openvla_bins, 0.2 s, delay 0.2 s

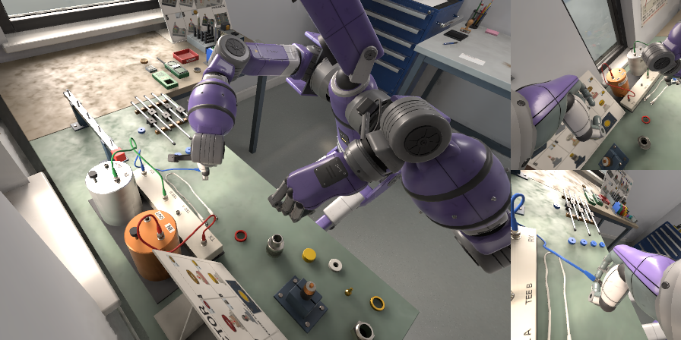R -147 9 859, -10 69 72, -5 -73 68, 2, tips 17 34 106, 19 58 108, 7 45 62, -10 43 55. L 72 64 507, -15 57 80, 94 -17 30, 13, tips 17 -27 106, 17 -67 107, 7 -44 74, -10 -40 66. Base. Camera 720, 11 -68 -73

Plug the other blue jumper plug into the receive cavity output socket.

106 107 121 126 89 113 0 128 131 126 129 126 126 128 128 128 128 128 128 128 128 128 128 128 128 34 128 128 128 128 128 128 128 128 128 128 128 128 128 128 128
